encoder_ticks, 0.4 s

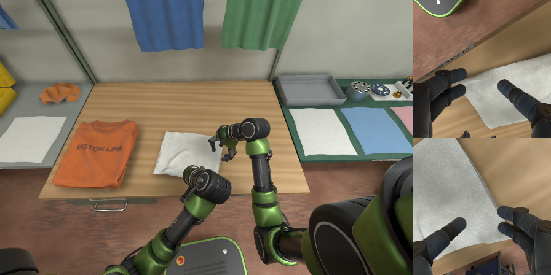R joints 1 1 124 37 -90 149, 478 -135 888, 0 19 -98, -71 -70 -14, 40, tips 0 -29 145, 12 28 147, -12 28 146. L joints -56 -1 125 -51 -111 -100, 364 -29 882, 21 -9 -97, 71 70 9, 39, tips 0 29 145, 12 -28 147, -12 -28 146. Torso joints 568. Base. Head -10 55. Camera 102 -12 1563, 56 -10 -82, -17 -98 0
2059,2057,3454,2467,1020,3739,40,0,-29,145,12,28,147,-12,28,146,1406,2034,3470,1468,785,912,39,0,29,145,12,-28,147,-12,-28,146,568,0,0,2048,1934,2674

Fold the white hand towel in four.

2058,2057,3453,2466,1020,3739,40,0,-29,145,12,28,147,-12,28,146,1407,2033,3470,1469,785,911,39,0,29,145,12,-27,147,-12,-28,146,568,22,-112,2181,1934,2673
